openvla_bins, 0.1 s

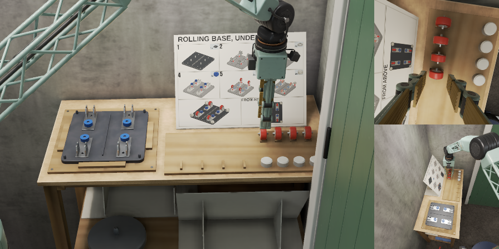R 236 -26 1835, 0 82 58, 0 58 -82, 50. Base. Camera 1145, -2 -81 -58

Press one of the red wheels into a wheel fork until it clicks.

128 129 129 128 128 128 72 128 128 128
